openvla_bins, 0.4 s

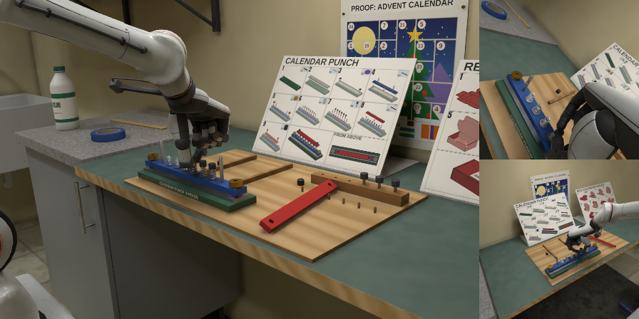R -96 13 1049, 8 94 34, 33 -34 88, 3, tips 24 48 154, 26 81 157, 9 64 89, -14 61 79, -31 60 72. Base. Camera 1229, -5 -96 -28

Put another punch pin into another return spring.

128 128 128 128 128 128 16 128 124 129 127 133 129 128 128 128 128 128 128 128 128 128 128 128 128
